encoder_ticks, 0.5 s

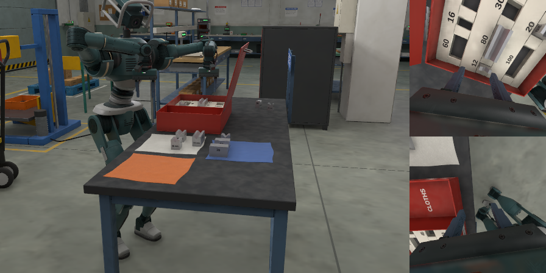R joints 122 47 -113 127 -72 79 -56, 344 -162 161, 0 0 -100, -76 -65 0, 59. L joints 112 69 -109 124 97 -86 3, 370 280 133, 1 -1 -100, -77 -63 0, 57. Torso joints 385. Base. Camera 1757 -1412 503, -62 74 -28, 77 64 1
3432,2578,767,3493,1231,2943,1411,59,3328,2829,803,3455,3157,1068,2079,57,385,0,0,2048

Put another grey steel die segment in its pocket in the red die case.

3432,2578,767,3493,1231,2943,1411,59,3326,3022,823,3391,3114,991,2017,62,385,0,0,2048
